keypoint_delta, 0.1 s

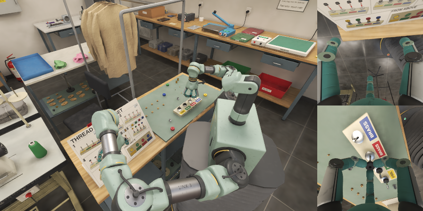R 225 774 982, 0 100 0, -28 0 -96, 17, tips 0 -17 132, 14 8 132, -14 8 132. L -202 658 404, 0 100 0, 36 0 93, 142, tips 0 82 147, 71 -41 147, -71 -41 147. Base. Camera 1664, -2 66 75, 100 3 0

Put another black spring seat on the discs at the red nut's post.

R500501501496500485504500513t500502498i495498498m505498498 L500500500 B500500500
